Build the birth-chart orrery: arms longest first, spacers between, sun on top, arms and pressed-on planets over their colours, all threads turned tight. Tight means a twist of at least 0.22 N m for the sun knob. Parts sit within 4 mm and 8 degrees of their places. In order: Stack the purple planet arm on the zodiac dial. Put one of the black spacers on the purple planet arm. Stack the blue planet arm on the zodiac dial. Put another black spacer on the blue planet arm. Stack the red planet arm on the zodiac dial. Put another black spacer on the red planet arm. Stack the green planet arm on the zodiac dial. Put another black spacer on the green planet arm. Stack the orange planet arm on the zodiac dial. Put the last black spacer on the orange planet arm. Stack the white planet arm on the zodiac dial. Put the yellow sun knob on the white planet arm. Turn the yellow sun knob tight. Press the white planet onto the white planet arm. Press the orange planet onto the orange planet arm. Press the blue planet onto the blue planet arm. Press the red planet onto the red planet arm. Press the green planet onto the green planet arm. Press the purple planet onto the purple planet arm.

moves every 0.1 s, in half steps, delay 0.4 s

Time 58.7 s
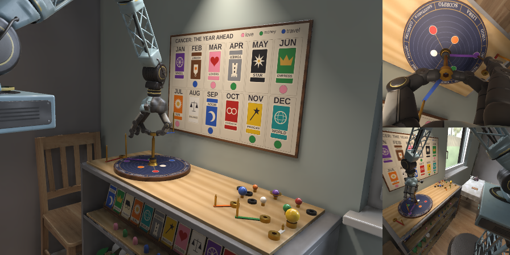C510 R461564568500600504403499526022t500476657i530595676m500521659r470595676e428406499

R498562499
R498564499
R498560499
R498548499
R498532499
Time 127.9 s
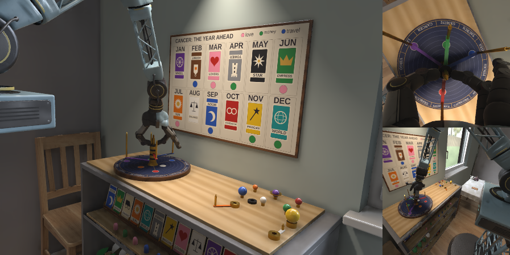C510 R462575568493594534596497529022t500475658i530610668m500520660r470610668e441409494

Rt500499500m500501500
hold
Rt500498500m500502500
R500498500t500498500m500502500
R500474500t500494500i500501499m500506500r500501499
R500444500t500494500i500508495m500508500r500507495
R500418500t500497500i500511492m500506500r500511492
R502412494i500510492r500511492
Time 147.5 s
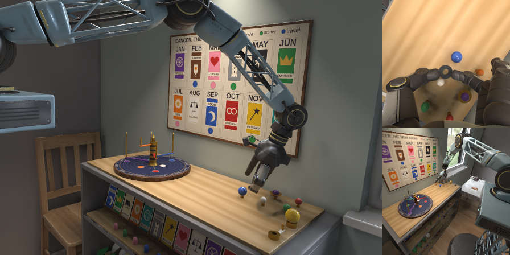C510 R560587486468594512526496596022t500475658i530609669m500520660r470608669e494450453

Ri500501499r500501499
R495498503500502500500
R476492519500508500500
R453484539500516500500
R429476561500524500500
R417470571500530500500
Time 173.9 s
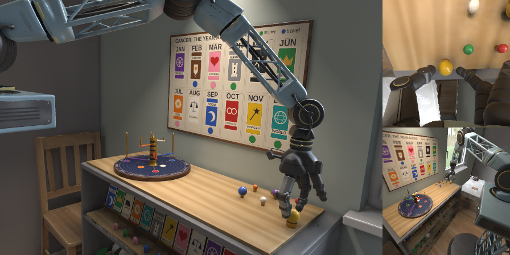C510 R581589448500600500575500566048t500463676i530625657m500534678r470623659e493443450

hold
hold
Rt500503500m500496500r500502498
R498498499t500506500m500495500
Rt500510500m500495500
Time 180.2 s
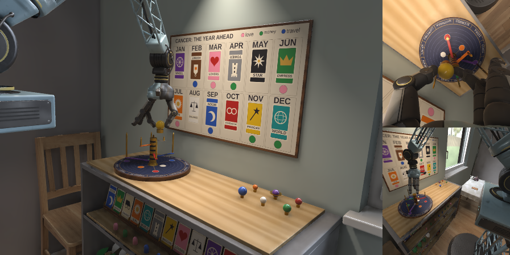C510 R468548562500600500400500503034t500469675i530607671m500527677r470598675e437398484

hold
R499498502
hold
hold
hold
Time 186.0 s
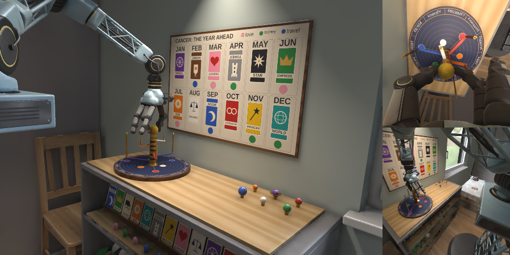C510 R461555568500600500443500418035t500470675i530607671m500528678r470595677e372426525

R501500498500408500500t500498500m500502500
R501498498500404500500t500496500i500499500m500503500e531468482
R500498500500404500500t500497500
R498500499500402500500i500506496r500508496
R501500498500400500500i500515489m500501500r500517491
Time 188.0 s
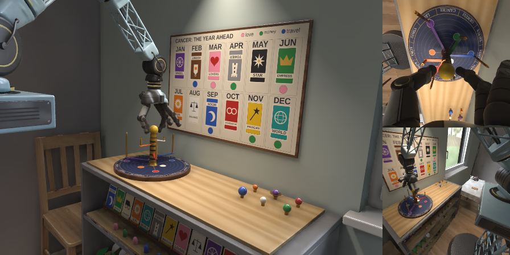C510 R461556568501600500565499576045t500465676i530622659m500533678r470624657e405404507

R500500500500390500500
R501500498500390500500
R501500498499392502500
R500500500499392502500e546500477
R500502500499392502500
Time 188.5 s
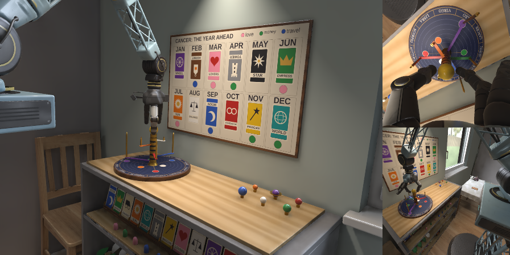C510 R461556568501600500473500596045t500465676i530622659m500533678r470624657e418402501

R500500500500390500500
R501500498502392501500i500503497
R501498498502392501500
R500500500499404502500e538510480
R499500502500442500500i500504496
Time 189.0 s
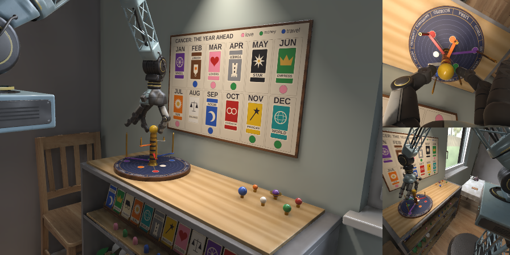C510 R461556568501600500403501522045t500465676i530622659m500533678r470624657e432402493

R497500500500480500500
hold
R501500498
hold
Ri500503498
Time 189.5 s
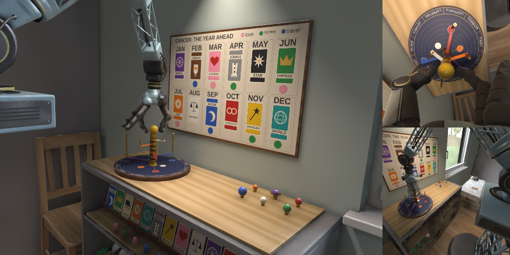C510 R461556568501600500409501459045t500465676i530622659m500533678r470624657e440404488

R500498500t500503500m500496500
R500496500t500504500m500495500
R500496500t500504500
Rt500504500m500495500
Rt500501500m500498500
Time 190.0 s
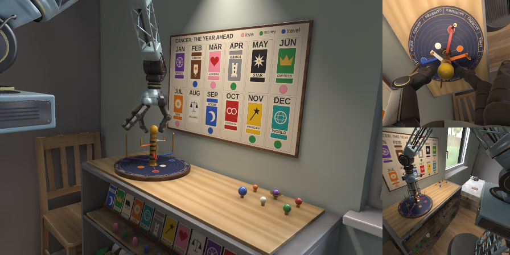C510 R461556568500600500409501459045t500465676i530623658m500533678r470624657e440404489

Rt500505499i500496503m500491498r500497503
Rt500510497i500493506m500484495r500493505
Rt500513496i500492506m500480493r500493506
R501498498500530500500i500492506r500492506
R501498498500572500500t500514496i500492506m500480493r500492506
R500498500500602500500i500492505r500492505
R500498500500610500500i500492505r500492505
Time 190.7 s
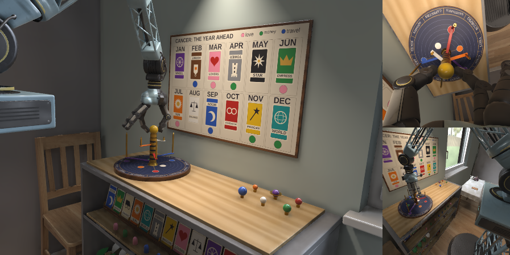C510 R461555568500600500409501460035t500469675i530620661m500527678r470620661e440404488

R500498497500610500500i500492505r500492505
R500498497500608500500i500492505r500492505
R500498497500608500500i500492504r500492505
R500498497500610500500i500491504r500491504e447498528
R500498497500610500500i500493504r500492504
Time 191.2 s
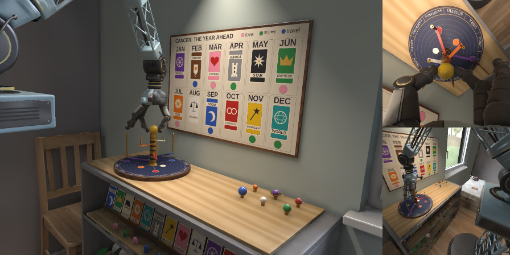C510 R461555568500600500404500529034t500469675i530608669m500527678r470608669e431402493

R498498499500608500500
R500498497498608499500
R500498497498608499500
R498496499500608500500
R500496497500610500500
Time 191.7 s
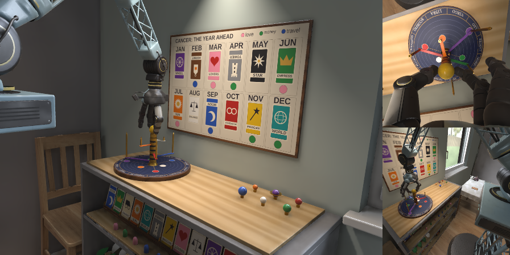C510 R461555568500600501461499592034t500470675i530597675m500527678r470597675e421402499

R500496497500610500500e447512528
R498496499500606500500
R498496499500604500500
R500496497499604502500
R500496497499604502500
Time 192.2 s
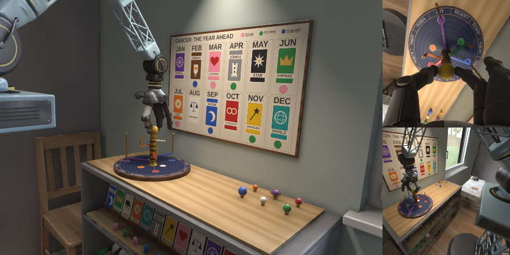C510 R461555568500600501561500579034t500470675i530595677m500528678r470595676e407404506

R500496497498604499500
R498496499498604499500e447522525
R498496499500602500500
R498496499500600500500
R500496497500600500500e454526523
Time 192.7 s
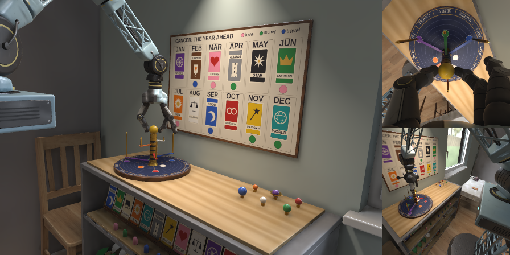C510 R461555568499600501600501498034t500470675i530595677m500527678r470595676e396408513

R498496499500600500500
R498496499500600500500
R500496497500598500500
R500496500500596500500
R500496500500596500500e462534520
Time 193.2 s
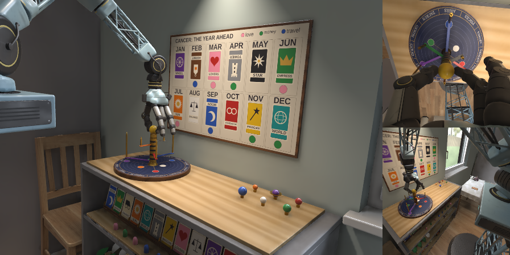C510 R461556568500600500560500420034t500470675i530595677m500527678r470595676e384415519

R500496500500594500500
R500496500500594500500
R500494500500594500500
R500494500500592500500e469532515
R500496500500572500500
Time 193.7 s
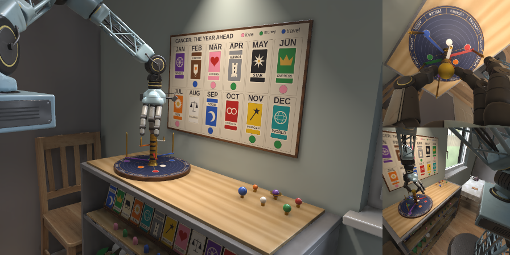C510 R461556568500600500478500402034t500470675i530595677m500527678r470595676e375423524

R500494500500538500500
hold
hold
Rt500510497m500484495
Rt500503499m500494498
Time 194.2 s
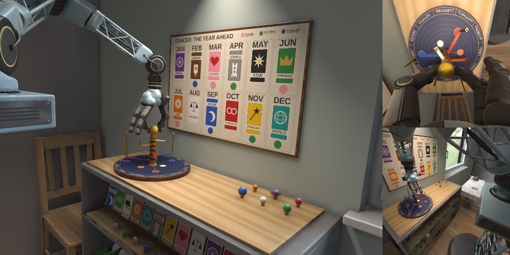C510 R461556568500600500421500439034t500470675i530595677m500527678r470595676e369429527

Rt500499500m500501500
R498496499500494500500
R498498499500462500500t500499500
R500500497500428500500t500499500m500500499
R501500498500408500500t500497500m500503500e526470485
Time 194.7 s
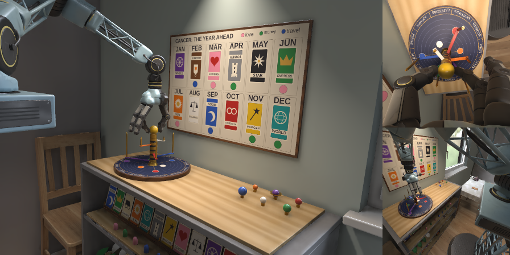C510 R461555568500600500418500443037t500469676i530595677m500529678r470595676e369430527

R501500498500406500500t500496500m500504500
R500500500500406500500
R500498500500404500500t500499500i500513493r500514493
R500498497500404500500i500520488r500520489e531470482
R498498499500404500500i500521487r500519488
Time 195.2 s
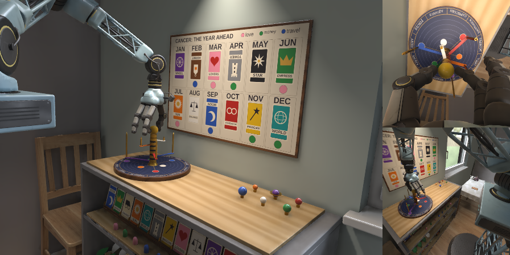C510 R461555568500600500463500407042t500466676i530595677m500532678r470595676e374424524

R500500500500402500500i500516489r500515489
R500500500500402500500i500511491r500512491
R501500498500402500500i500507494e538474480
R500498497500402500500r500505496
R500498500500400500500
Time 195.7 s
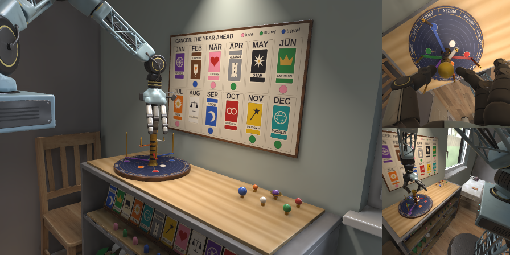C510 R461555568500600500546500411045t500465676i530617663m500533678r470616664e383416519

R500500500502398501500i500501499
R500500500502396501500i500501499e544480477
R501500498500396500500
R500498500500396500500
R500498500500398500500
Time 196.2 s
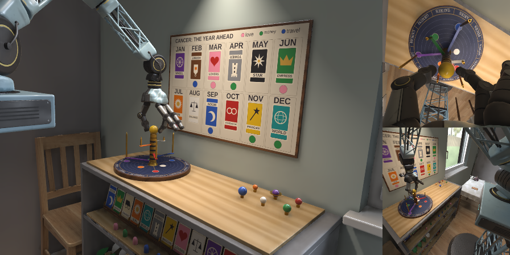C510 R461555568500600500598500480045t500465676i530624658m500533678r470625657e394409513

R501500498500396500500
R498500499500394500500
R500500500500392500500
R501500498499392502500e545492478
R501498498499392502500
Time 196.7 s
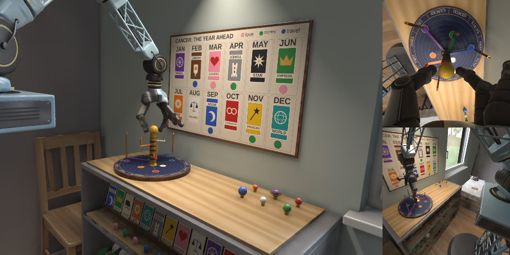C510 R461555568500600500581500559045t500465676i530624657m500533678r470625657e402405509

R500498500500394500500
R500500500502394501500
R501500498502392501500
R501500498500392500500
R500500500500392500500
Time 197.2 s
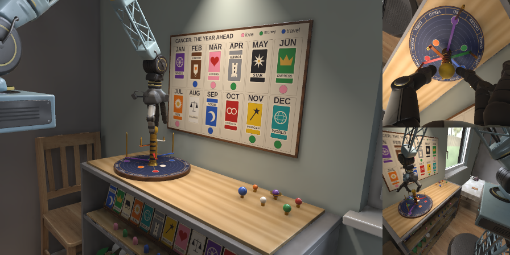C510 R461555568500600500488500599045t500465676i530624657m500533678r470625657e417402501

R497500500500392500500e542504478
R500502500499392502500
R500500500500392500500
R500500500500392500500
R501500498502398501500
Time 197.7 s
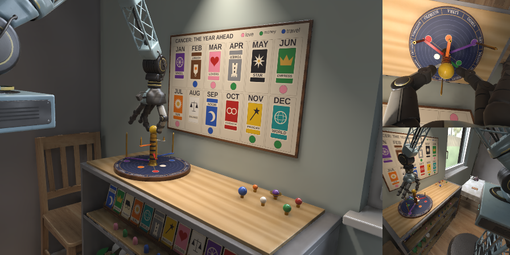C510 R461555568500600500412500547045t500465676i530625657m500533678r470625657e429402494

R500500500502432501500
R500500500500472500500
hold
hold
Rt500501500m500499500
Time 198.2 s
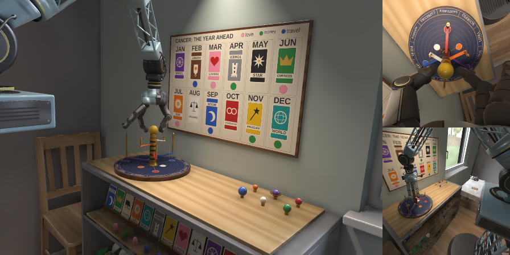C510 R461555568500600501407500463045t500465676i530625657m500533678r470625657e440403488

R501502498t500505500m500495500
R500502500
Rt500505500m500495500
Rt500501500m500499500
Rt500504499i500499501m500494498r500499501
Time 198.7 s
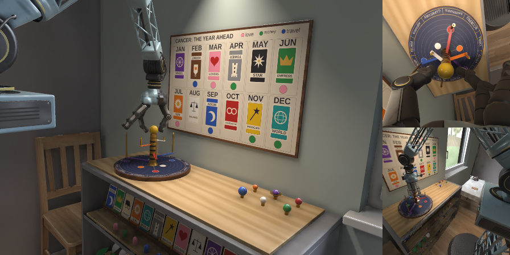C510 R461555568500600500408500461043t500466676i530625657m500532678r470625657e440404488

Rt500509498i500494505m500487496r500495504
R500500500500506500500t500514496i500493506m500480493r500492507
R500500500500542500500i500492506r500492506
R500500500500582500500t500514496i500492506m500480494r500492506e460492521
R498498499500604500500i500492506r500492506
R498498499500608500500i500492505r500492505
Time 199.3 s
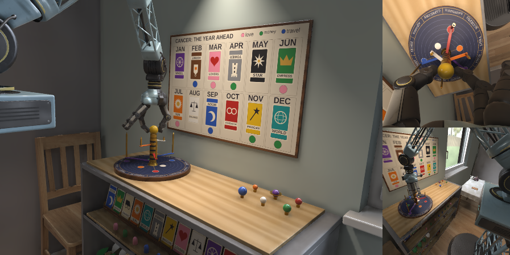C510 R461555568500600500407500463035t500469676i530620661m500527677r470620661e440404489

R500498500500608500500i500492505r500492505
R500498500500608500500i500492505r500492505
R498498499500608500500i500492505r500492505e450498528
R498498499500606500500i500492505m500480493r500493504
R498498499500606500500i500492504r500496502
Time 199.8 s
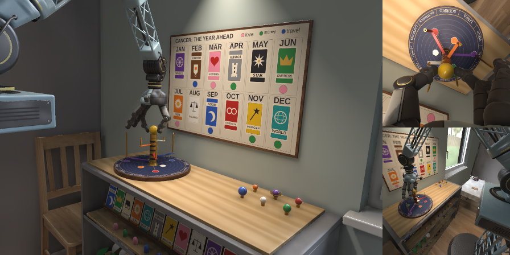C510 R461555568500600500411500545034t500469676i530608669m500527678r470608670e430402494

R500498497500608500500
R500498497500608500500r500498501
R498498499498608499500
R498498499497608500500e446510530
R498498499500606500500
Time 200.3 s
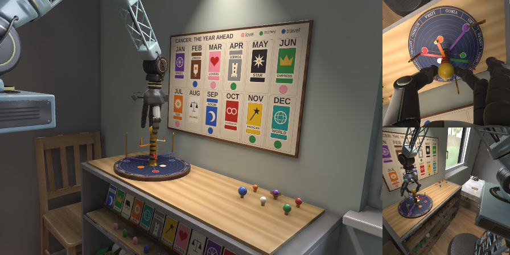C510 R461556568500600501475499597034t500470676i530598675m500527678r470599675e420402499

R500498497500606500500
R500498497500608500500
R498498499499608502500
R498498499500606500500e448520527
R498498499498602499500
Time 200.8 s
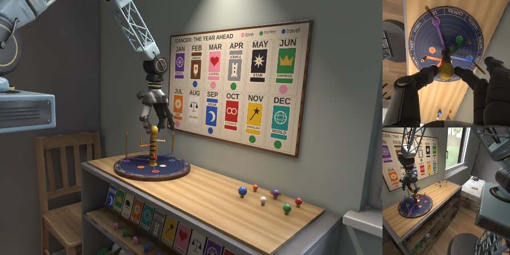C510 R461556568500600501572499569034t500470676i530596676m500528678r470598675e406404507

R498498499498602499500
R498498499499602502500
R500498497500602500500
R500496497500600500500
R498496499500598500500e456528523
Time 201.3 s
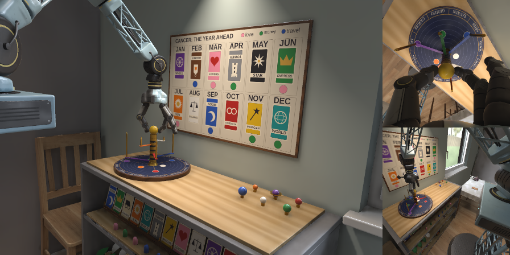C510 R461556568500600500599500483034t500470676i530596676m500528678r470598675e394409514

R498496499500598500500
R498496499500598500500
R498496499500598500500
R498496499500598500500
R498496499500596500500e462534520
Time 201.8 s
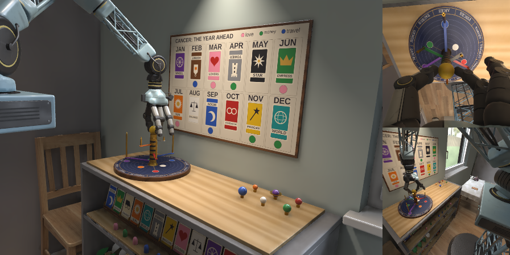C510 R461556568500600500557500418034t500470676i530596676m500528678r470598675e385414518

R498496499500594500500
R500496500500594500500
R500496500500594500500
R500496500500586500500e473530513
R500496500500554500500
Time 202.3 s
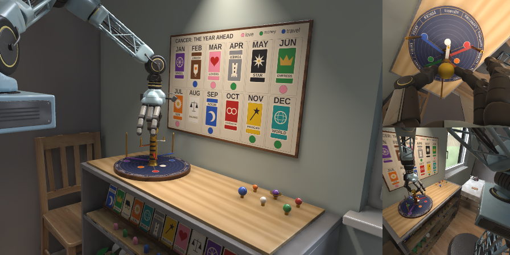C510 R461556568500600500466500406034t500470676i530596676m500527678r470598675e374424524

hold
hold
Rt500512496i500499500m500480493r500499500
R500496500500500500500t500506498m500490497
Rt500499500i500501500m500500501r500501500
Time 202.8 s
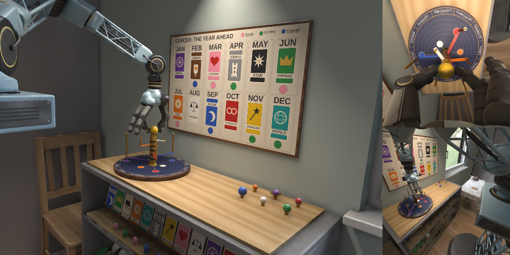C510 R461556568500600500420500440034t500470676i530596676m500528678r470598675e369430527

Ri500501500m500501500r500501500
R498496499500494500500
R498498499500462500500t500499500m500500499
R498500499500428500500t500498500m500501500
R501500498500410500500t500496500m500504500e526470485
R501500498500408500500t500496500
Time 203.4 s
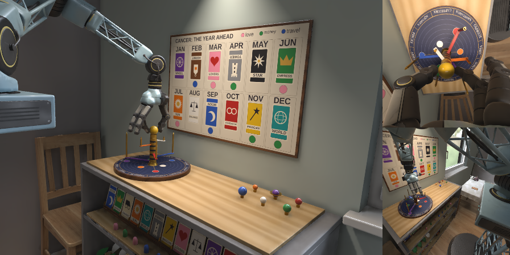C510 R461555568500600500420500440038t500468676i530596676m500530679r470598675e369430527

R500500500500406500500i500508496r500507496
R500498500500404500500t500499500i500517490r500514491e531468482
R501498498500404500500i500522486r500519487
R500500500500404500500r500518487
R500500500502404501500i500512491r500513490e537470482
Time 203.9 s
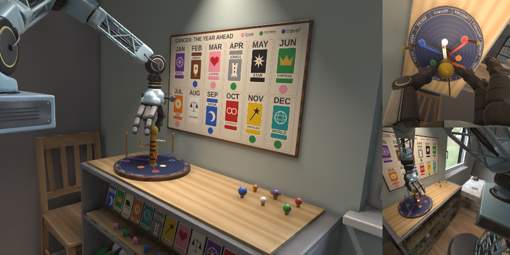C510 R461555568500600500474500403045t500465676i530596676m500533678r470598675e376422523

R500500497502402501500i500507494r500508494
R501498498500400500500i500505496
R500498500500400500500
R500498500500400500500
R498500499500398500500r500500499
